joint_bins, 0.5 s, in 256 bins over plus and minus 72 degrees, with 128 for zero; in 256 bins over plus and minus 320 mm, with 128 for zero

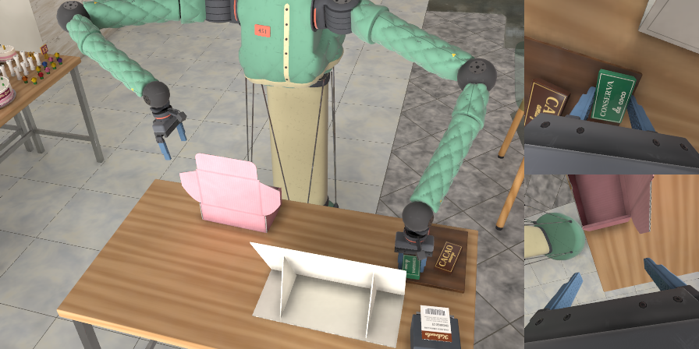R joints 100 60 -116 127 87 -64 -23, 603 -234 246, 1 17 -99, 100 -3 0, 110. L joints 72 65 -101 83 85 -61 24, 747 611 24, 0 0 -100, 7 -100 0, 55. Torso joints 796. Base. Camera 2028 634 1346, -74 -29 -61, -32 95 -6

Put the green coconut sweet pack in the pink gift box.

128 128 128 128 128 128 128 255 129 129 129 130 128 126 128 120 128 128 128 128
